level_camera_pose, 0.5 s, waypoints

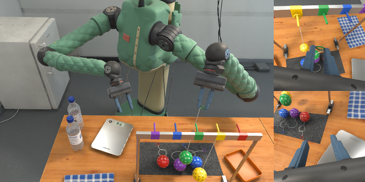R -46 749 741, 34 67 -66, -90 3 -43, 49. L 259 562 574, -26 72 -65, -93 0 37, 19. Camera 962, 1 65 76, 100 -1 0
R488687435534567434410503457049 L565641394474572435407500537019

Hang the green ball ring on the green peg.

R487687436532567433410500457049 L555641393485573433402500522015
